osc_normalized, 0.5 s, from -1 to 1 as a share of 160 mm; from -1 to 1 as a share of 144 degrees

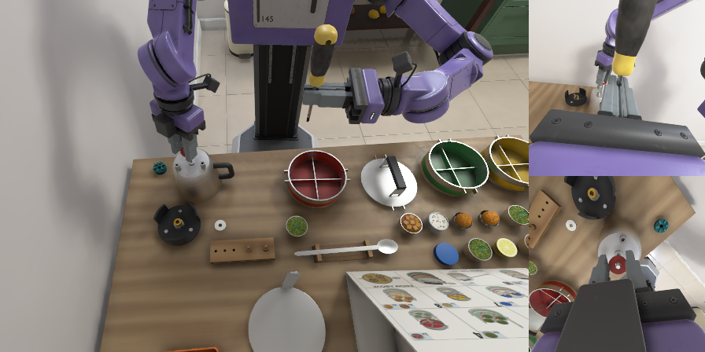R 538 -238 160, 15 -8 -98, -51 -86 -1, 28. L 504 21 299, -1 -100 -1, -100 1 0, 5. Base. Camera 895 -59 674, -50 0 -87, -2 100 1

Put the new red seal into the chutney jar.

[-0.018, 0.007, -0.075, -0.039, -0.067, 0.001, 0.46, 0.000, 0.000, 0.000, 0.000, 0.000, 0.000, 1.00, 0.000, 0.000, 0.000]
